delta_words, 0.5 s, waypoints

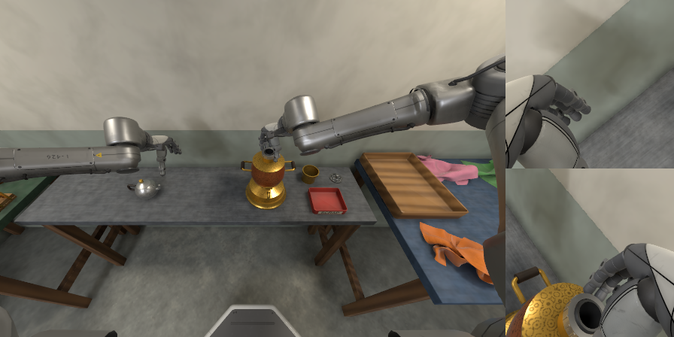R 62 433 499, 0 100 -2, -42 1 91, 62, tips 12 12 134, 25 90 136, 7 90 135, -11 91 131. L -319 480 500, 0 100 0, -10 0 -99, 104, tips 9 10 133, 25 -112 134, 7 -113 136, -11 -113 131. Base. Head 0 46. Camera 684, 0 72 69, 100 0 0

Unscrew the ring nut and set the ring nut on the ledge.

R left 4 up 1 away 3 cw 65 tipright 1 close 1t500500500i500500500m500500500r500500500 L left 1 down 1 tipaway 0t500500500i500500501m500500500r500501500 B500500499
